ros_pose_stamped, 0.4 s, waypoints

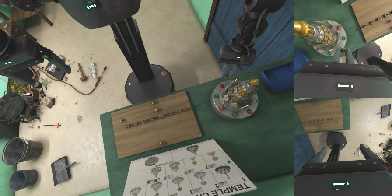R 363 -199 456, 0 0 -100, 0 -100 0, 110. L 415 390 173, 29 -18 -94, -50 -86 1, 16. Base. Camera 640 101 778, -35 -10 -93, 23 95 -19
right_pose: {position: {x: 0.3628, y: -0.1988, z: 0.4564}, orientation: {x: 1.000, y: 0.000, z: -0.001, w: 0.001}}
right_gripper: {position: 0.1100}
left_pose: {position: {x: 0.4149, y: 0.3897, z: 0.1728}, orientation: {x: 0.951, y: -0.257, z: 0.166, w: 0.048}}
left_gripper: {position: 0.0162}
base: {forward: 0.0000, left: 0.0000, turn_left: 0.000}

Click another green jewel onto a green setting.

right_pose: {position: {x: 0.3630, y: -0.1989, z: 0.4563}, orientation: {x: 1.000, y: 0.000, z: -0.001, w: 0.001}}
left_pose: {position: {x: 0.4069, y: 0.4657, z: 0.1170}, orientation: {x: 0.960, y: -0.219, z: 0.169, w: 0.040}}
left_gripper: {position: 0.0004}
base: {forward: 0.0001, left: 0.0000, turn_left: 0.000}
